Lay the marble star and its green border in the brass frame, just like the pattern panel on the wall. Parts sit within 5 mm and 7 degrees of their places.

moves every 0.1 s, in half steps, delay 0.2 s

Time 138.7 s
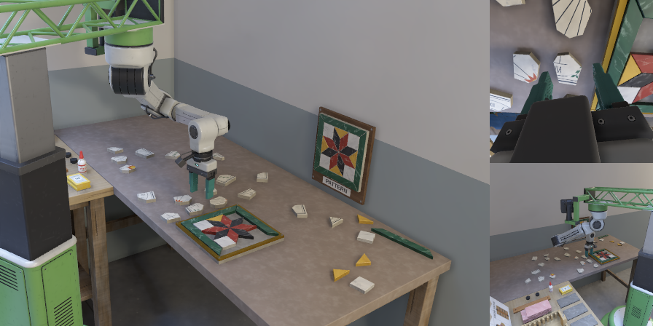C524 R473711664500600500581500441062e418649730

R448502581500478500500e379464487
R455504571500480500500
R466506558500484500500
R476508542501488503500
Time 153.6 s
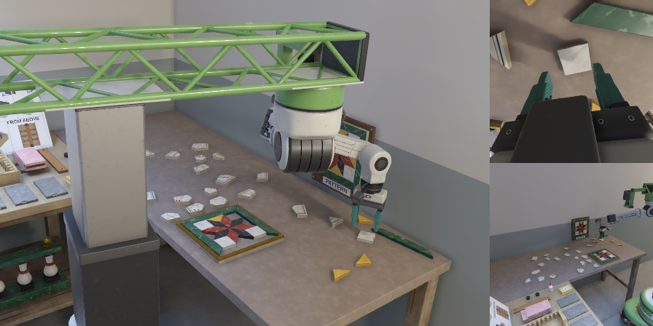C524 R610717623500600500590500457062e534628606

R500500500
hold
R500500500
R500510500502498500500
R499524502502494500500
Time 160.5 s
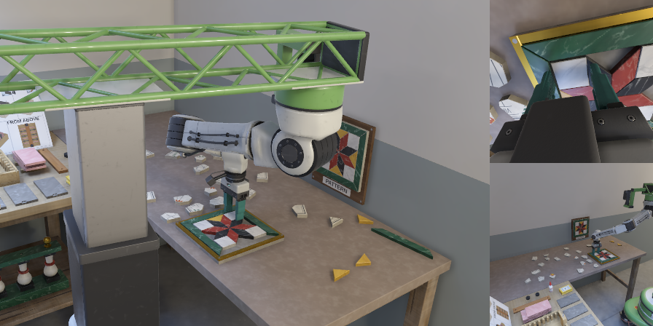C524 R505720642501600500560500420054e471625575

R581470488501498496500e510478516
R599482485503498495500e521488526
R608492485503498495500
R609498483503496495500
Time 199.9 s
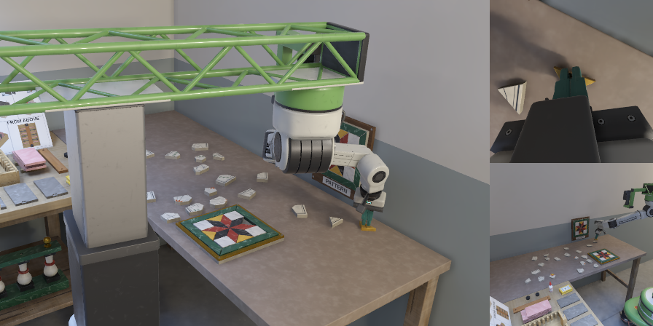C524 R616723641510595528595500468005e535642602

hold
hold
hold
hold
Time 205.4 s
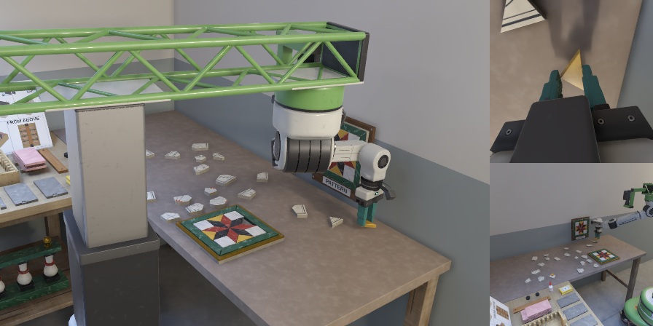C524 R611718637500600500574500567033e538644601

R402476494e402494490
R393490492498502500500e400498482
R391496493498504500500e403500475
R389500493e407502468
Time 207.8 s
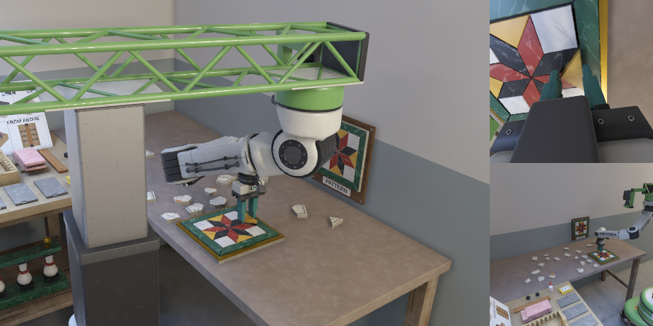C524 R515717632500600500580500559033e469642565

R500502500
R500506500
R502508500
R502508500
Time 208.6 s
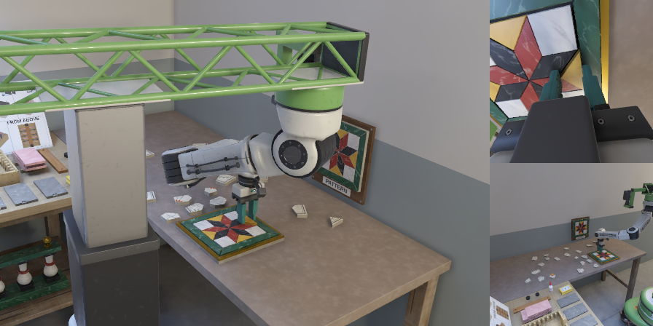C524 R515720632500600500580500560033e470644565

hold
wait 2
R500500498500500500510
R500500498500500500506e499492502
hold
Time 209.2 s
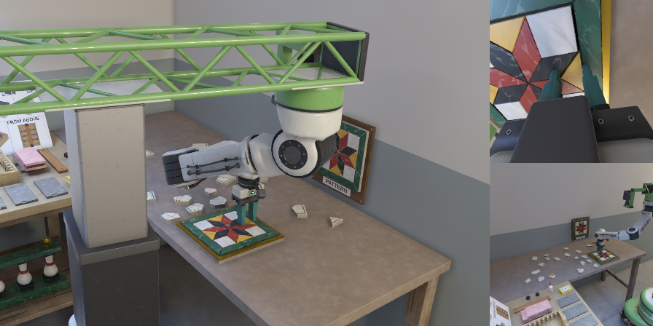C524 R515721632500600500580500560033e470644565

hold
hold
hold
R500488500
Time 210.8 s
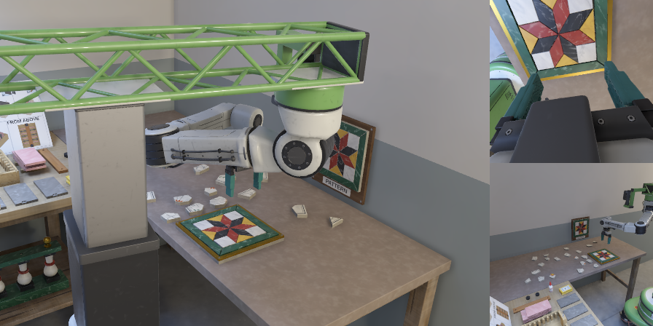C524 R510687617500600500580500560094e458626556

R497500486
hold
hold
hold
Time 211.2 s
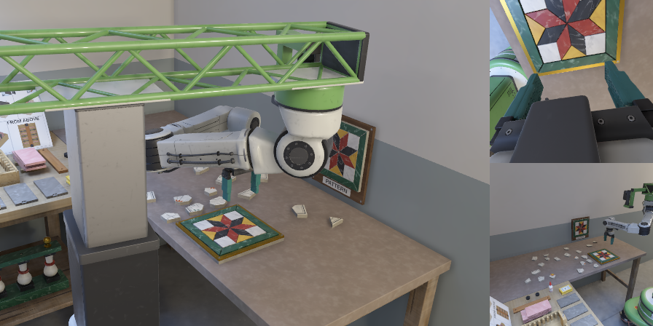C524 R509687611500600500580500560094e455627549

hold
hold
hold
hold
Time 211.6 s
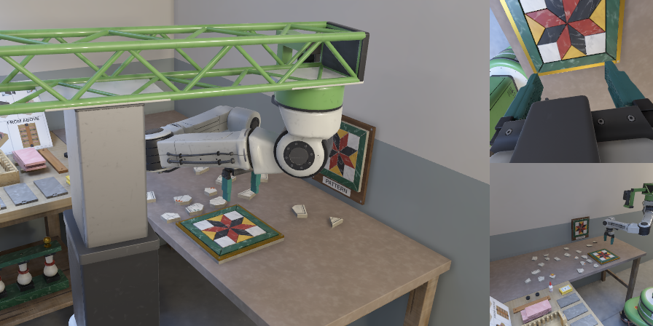C524 R509687611500600500580501560094e455627549

hold
hold
hold
hold
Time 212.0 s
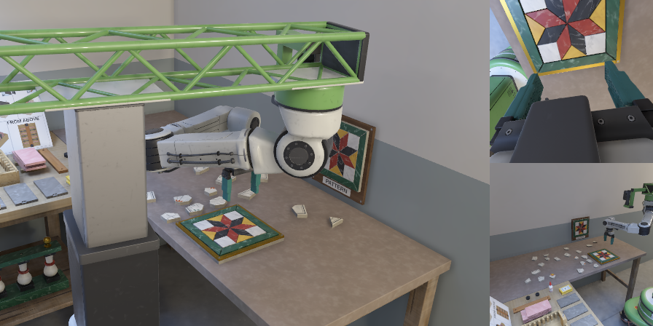C524 R509687611500600500580501560094e455627549

done
